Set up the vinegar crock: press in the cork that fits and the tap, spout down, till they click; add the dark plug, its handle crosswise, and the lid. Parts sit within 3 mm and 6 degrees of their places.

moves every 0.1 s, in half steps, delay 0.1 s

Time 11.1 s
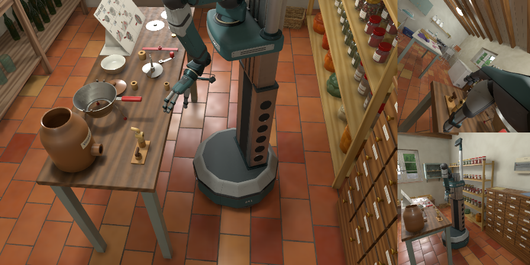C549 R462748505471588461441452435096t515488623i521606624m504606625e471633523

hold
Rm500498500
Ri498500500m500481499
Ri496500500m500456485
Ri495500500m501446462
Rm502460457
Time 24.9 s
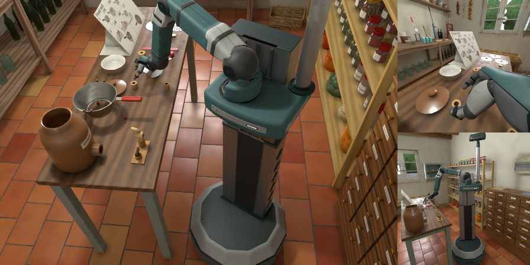C549 R406763586436577500496497600033t515513624i515580625m506544575e467643529

R488564528496506502500
R490546513496502502500
R495524501
hold
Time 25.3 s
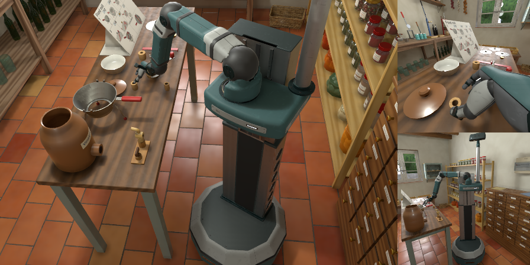C549 R403775591434575500500500600033t515513624i515580625m506544575e467659532

R500500500
hold
R499502502
R495510501
R488520500t500502500i500499500
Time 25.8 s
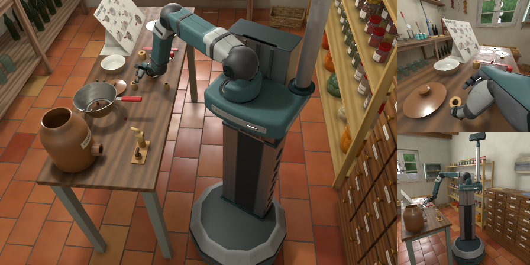C549 R403775591434575500500500600033t515513624i515580625m506544575e466660532

R486528501500498500500t500506500i500495500m500500499
R487530499
R489526498t500501500i500499500
R493518500502498501500t500505499i501495499
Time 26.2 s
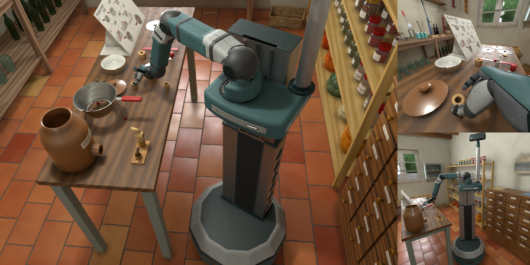C549 R400781591434575499499500600027t515518624i515576625m506544574e465667531

R497512501t500499500i501500500m500500501
R498504499500500500500t500504500i500495500m500500499
R500500500t500499500i500502500m500500501
Rt500505500i500496500m500500499
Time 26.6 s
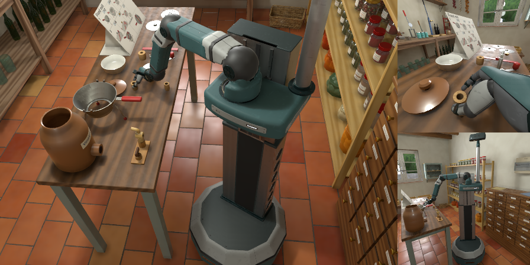C549 R399783591434575499498500600023t515520624i515573625m506544574e465669531

Rm500500501
hold
Rt500504500i500496500
hold
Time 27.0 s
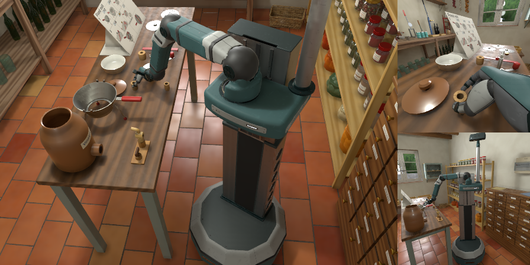C549 R399783591434575499498500600018t515524624i516571625m506543574e465669531

Rt500501500i500499500
Rt500505499i500495499m500500498
Rt501510498i501490498m500500497
Rt501512497i501488497m500500497
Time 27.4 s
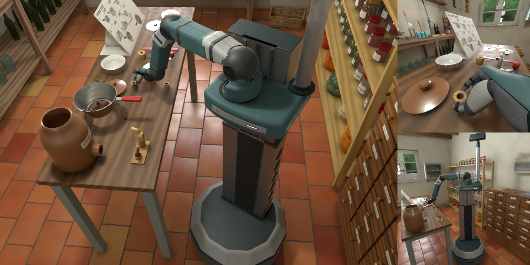C549 R399783591434575499498500600016t515525624i516569625m506543573e465669531

Rt501513497i501487497m500500497
Rm500500497
Rm500500497
Rm500500497
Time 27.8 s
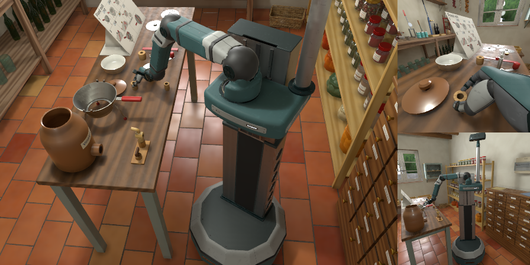C549 R399783591434575499498500600015t515526624i515568625m506544568e465669531

R500498500
R501490498501498498500m500500497
R500478496505494496500
R502460485514486492500m500500497
R504446470524478486500
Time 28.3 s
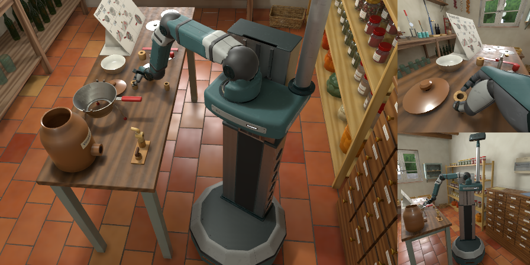C549 R399781591435576499497498600015t515526624i515568625m506544565e465666531

R506428450533470483500
R506412434540466479500m500501499
R507406421542462476500
R505408408546458474500
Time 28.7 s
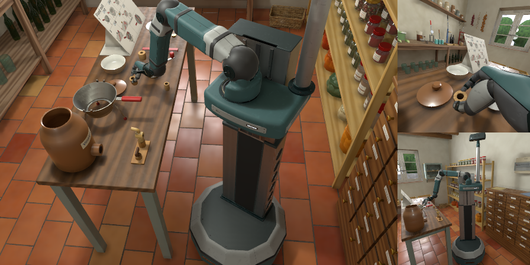C549 R401766582444583506476477594015t515526624i515568625m506544563e464650528

R502418402547456472500
R501426396548454470500
R497438394548454470500
R496450393546454469500
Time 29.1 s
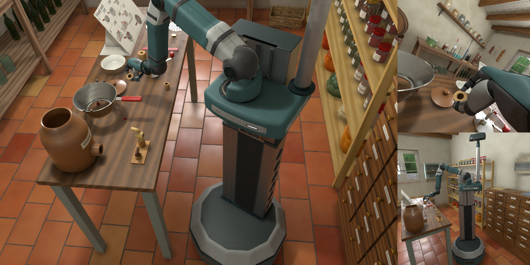C549 R404747560460589523438455565015t515526624i515568625m506545563e463627515

R495462395545454466500
R493474394545452466500
R492486395544452468500
R491496397544450468500
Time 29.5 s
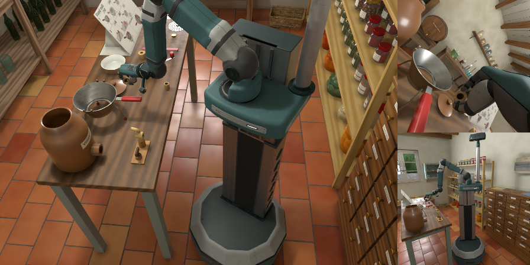C549 R404739539470586541412458523015t515526624i515568625m506545563e461618503

R490506399543450470500
R491514402542450469500
R489522405542450469500
R488532407541448471500t500513497i502488497
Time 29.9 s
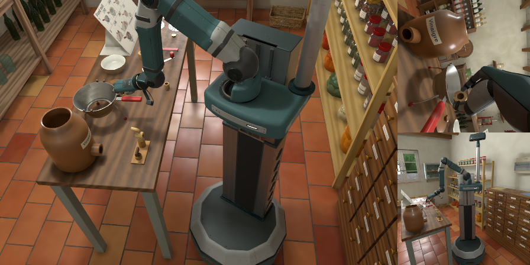C549 R402740519470576557405479478015t515526624i515568625m506545563e457617492

R488540407541448471500
R487546411540448472500
R488554414540446472500
R486560417538446471500
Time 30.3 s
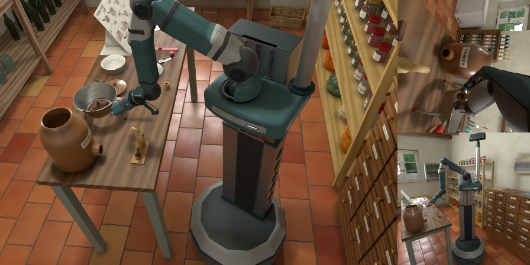C549 R400749501461564566420511442015t514526624i515568625m506545563e451622482

R485564419538444471500
R483570423537444473500
R483574427536444475500
R483576434535446476500
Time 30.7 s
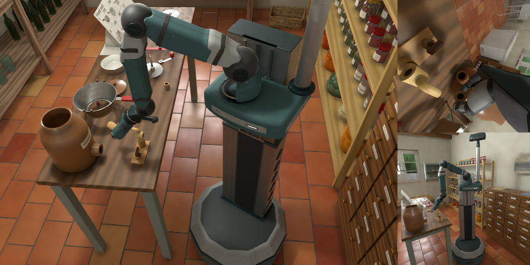C549 R396763485446555564454544423015t514526624i515568625m506545563e444633472

R486566445531450479500
R488554458526458483500
R492534474519470491500
R496520486513480494500
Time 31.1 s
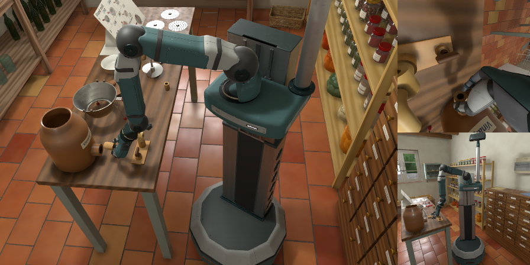C549 R393776475433550555488565425015t514526624i515568625m506545563e441642466

R498508492506490497500
R499502497503496499500
hold
hold
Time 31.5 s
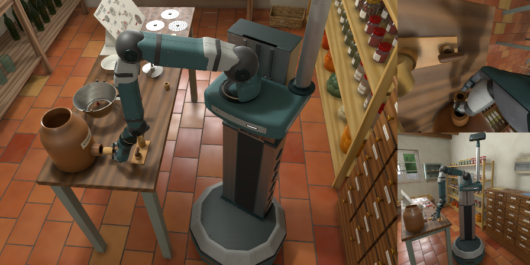C549 R392778473430548552494569428015t514526624i515568625m506545563e440643466

R496498502498504499500
R491498504497506498500
R486498504
R486500504
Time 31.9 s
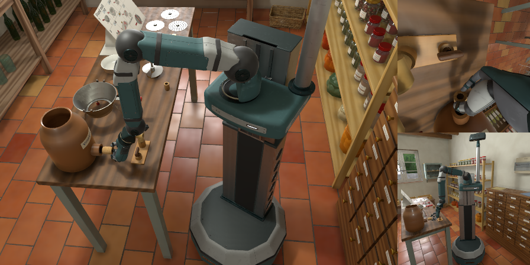C549 R390778474432550553493568427015t514526624i515568625m506545563e440643466

R487500502
R487500502
R486500501
R486500501
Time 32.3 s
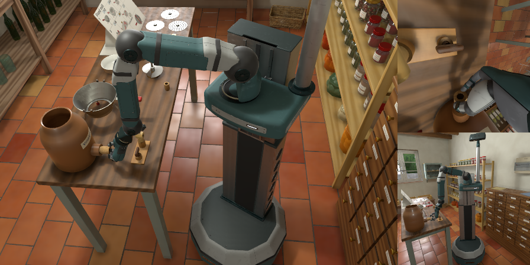C549 R387778475432550554493568427015t514526624i515568625m506545563e440644466

R483498502
R482498503
R482500503
R481500501500500500500
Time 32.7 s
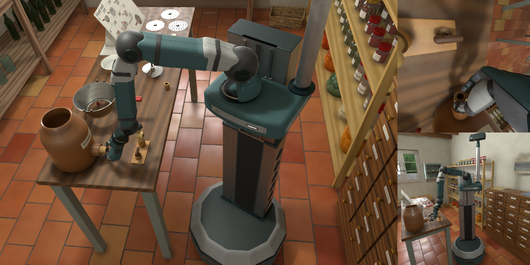C549 R384778475432550554493568427015t514526624i515568625m506545563e440644467

R488500500t502513497
hold
hold
R493500500t502516496i502484496
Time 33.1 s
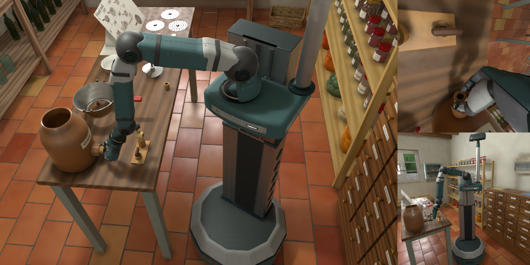C549 R382778475432550554493568427015t515526624i515568625m506545563e440645467

R486500504t504528490i504473490m500500501
R489500503t505537484i506464484
R487500502t504537484
R467500504500502500500t504538483i507463483m500500499
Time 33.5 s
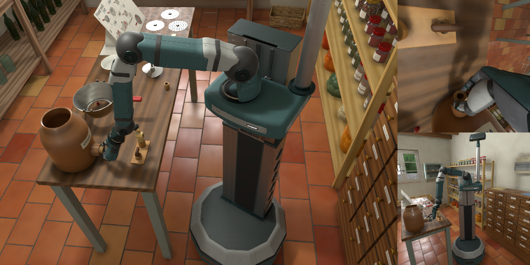C549 R381778475432550554493568427014t516528624i515568625m506545564e440645467

R449500507
R460498504i506464483
R478498501500500504500
R491498499
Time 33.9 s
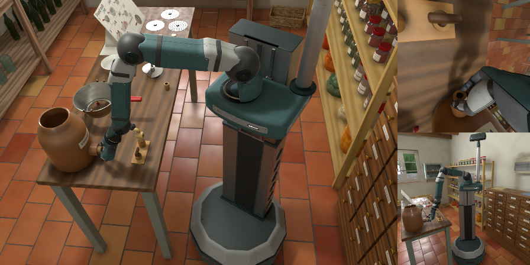C549 R378778476433551554493568427014t518527624i516567625m506545563e440646467

hold
hold
hold
R500498500t502535486i505467486
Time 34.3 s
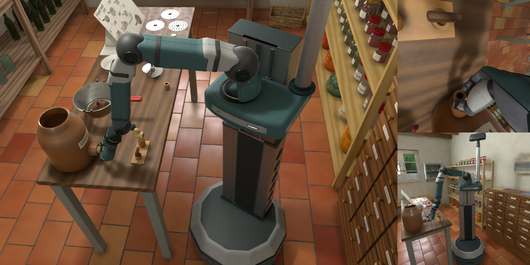C549 R378778476433550554493568427014t517527624i516567625m506545563e440646467

R505498499t502532487i505469487
R505500499t502530489i504471489
Rt502529489i505472489
Rt502528490i504473490
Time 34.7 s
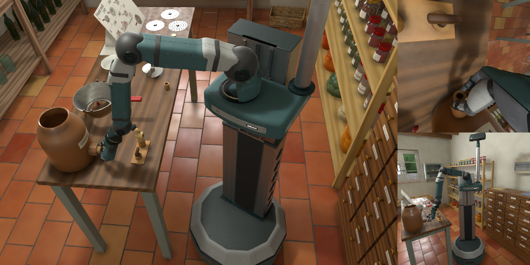C549 R378778475432550554492568427014t516527624i520567625m506545563e440645467

hold
Rt502521494i498478493
R500500500t501507498i500493498
R500498500t501499500i502501500
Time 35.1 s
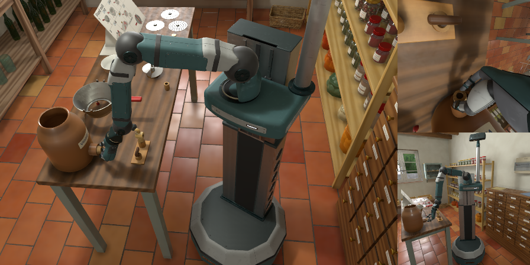C549 R379778475432550554492568427015t515527624i517568625m506545563e440645467

R507498500t501497500i503503500
R516500500i501503500
R520500498t500498500i501502500
R520500498t500497500m500500501
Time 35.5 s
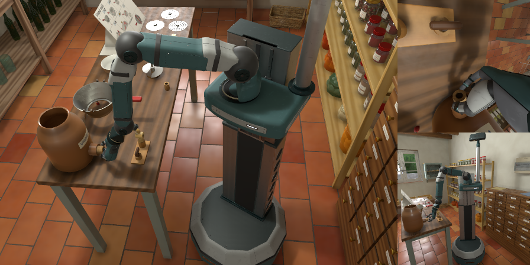C549 R381777475432550554492568427019t516524624i520572625m506545563e440645467

Rt499497500i498499500m500499506
Ri496499500m500498507
Rt499499500i496500500m500499507
Rt499512500i497491500m500500507
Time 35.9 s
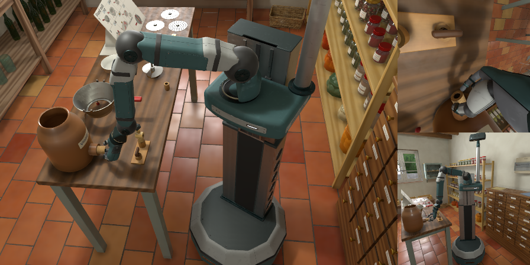C549 R383777475432550554492568427021t515521624i517571626m506543570e440644467

Ri499489500
Rt500503500i499497500
Rt501509497i501489496m500501499
Rt503524491i504476490m500500497
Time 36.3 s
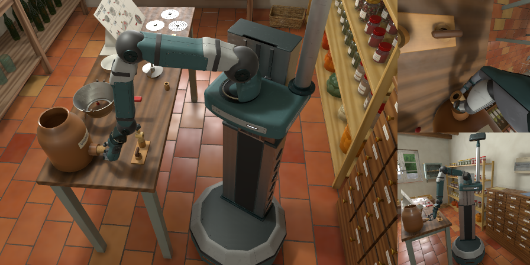C549 R383777475432550554492568427011t515528624i515565625m506543574e440644467

Rt505536484i507466483m500500497
R479502504m500500497
R438504510t505534485i506468484m500500497
Rt505526489i505475488m500500497
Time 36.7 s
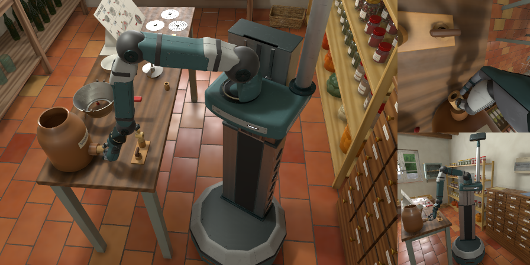C549 R381777475432550554493568427002t516533623i516557623m507544570e440645467

R485508505t502522491i503481492m500500497
R524512498t503519493i503485494
R527510497t504508498i501497499m500500502
Rt506492502i499512503m500501504
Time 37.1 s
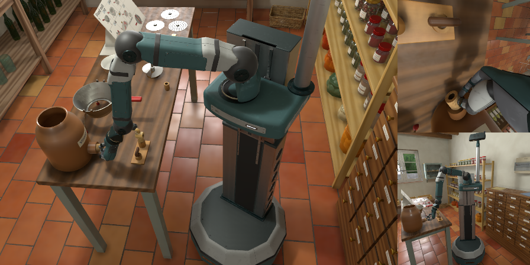C549 R381777475432549554492568427000t511540621i518550621m507543568e440644467

Rt504483504i497520505m500501504
Rt505481504m499501503
Rt506481504
Rt503493501m500500502
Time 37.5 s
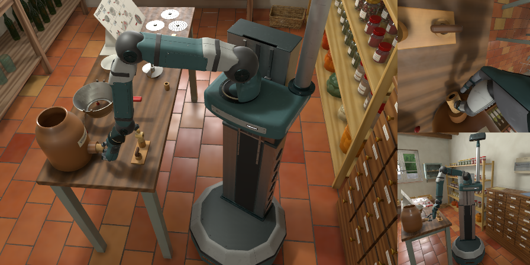C549 R381778476432550554492568427019t515522625i515569626m506545572e440645467

Rt500501500
Rm500499501
R501500498m500499501
hold
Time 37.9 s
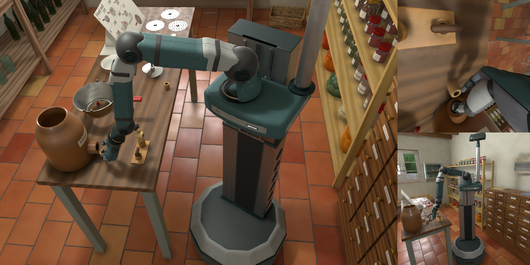C549 R381778475432550554492568427019t516523625i515570626m506544574e440645467

R503500499
R504500500
hold
hold
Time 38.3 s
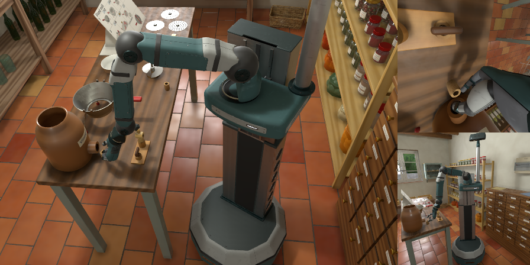C549 R382778475432550554492568427018t516523625i515570626m506544574e440645467

hold
R504488498
R509476493
R512464488495504501500
R517458482489512503500t499498500i500503500
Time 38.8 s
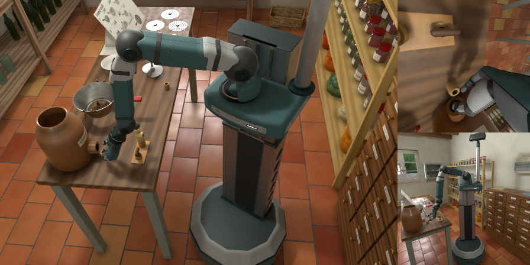C549 R383774474432550554492568427018t516523625i515570626m506544574e441640466

R517464475480522507500
R517476471470532512500t500496500i500505500
R513494470460540521500t500496500
R508508475457542526500t500496500i500504500
